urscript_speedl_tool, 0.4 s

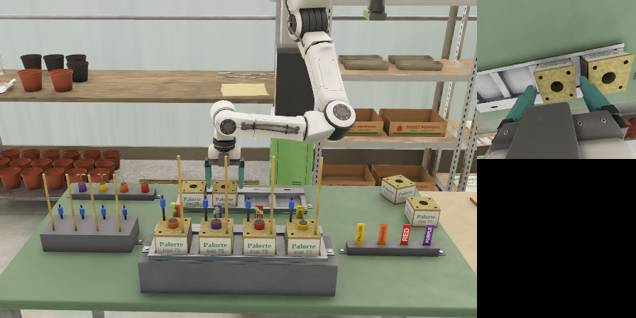R -43 658 1275, 0 100 -1, -100 0 3, 90. Base. Camera 738, 0 41 91, 100 0 0

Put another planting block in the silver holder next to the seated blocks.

speedl(in_tool([0.001, -0.117, -0.113, 0.00, -0.01, -0.06]), a=5)
rq_move(12)
set_base([0.000, 0.000, 0.000])
